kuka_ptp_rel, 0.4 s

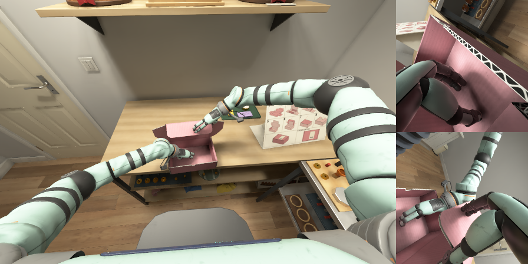R joints 86 44 -105 76 -25 56 41, 485 -58 214, 18 36 -91, -51 83 23, 81, tips 10 -12 102, 18 85 105, 4 86 106. L joints 39 31 -63 82 73 -44 -33, 443 42 16, 28 2 -96, -5 100 1, 46, tips 12 -10 104, 18 -68 105, 3 -69 105. Torso joints 400. Base. Head -4 49. Camera 75 -6 678, 64 -4 -77, -6 -100 0

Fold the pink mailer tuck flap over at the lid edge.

R: PTP_REL {A1 -7.45, A2 -1.37, A3 6.64, A4 -10.73, A5 2.71, A6 19.24, A7 -12.40}
R: GRIP(76.8)
R: SET_thumb({thumb_x 2.5, thumb_y 2.0, thumb_z 0.2})
R: SET_index({index_x -0.9, index_y 2.5, index_z -0.4})
R: SET_middle({middle_x -0.5, middle_y 2.6, middle_z -1.2})
L: PTP_REL {A1 -0.02, A2 -0.03, A3 -0.01, A4 0.12, A5 -0.22, A6 -0.08, A7 0.24}
L: GRIP(49.9)
L: SET_index({index_x -0.4, index_y -1.5, index_z 0.5})
